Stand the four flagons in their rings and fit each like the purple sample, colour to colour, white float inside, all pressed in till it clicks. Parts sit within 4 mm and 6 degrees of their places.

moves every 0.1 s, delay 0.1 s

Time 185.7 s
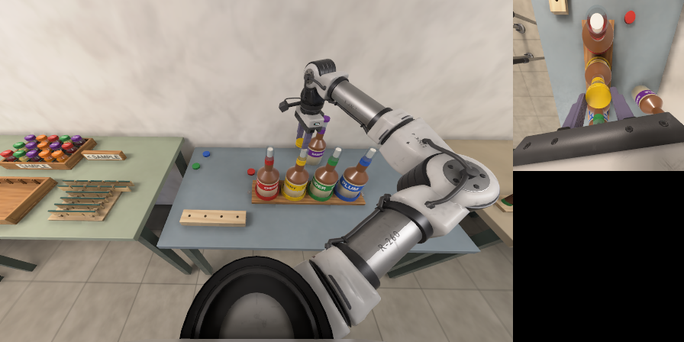C548 R541601374500600500479500598042e574557292 E500548

hold
R500500500
hold
R500501500
R500504501
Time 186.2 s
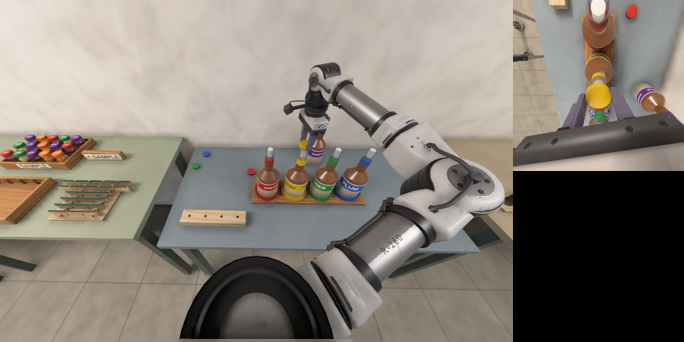C548 R543602374500600500479500598042e576558290 E500548

R501508501
R501510500
R500511500
R499512500
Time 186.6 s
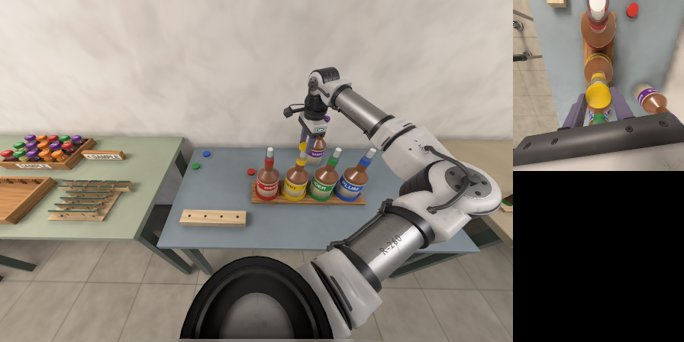C548 R543605374500600500479500598042e576559290 E500548

R499513500
R500516500
R500520500
R500521500499500501500
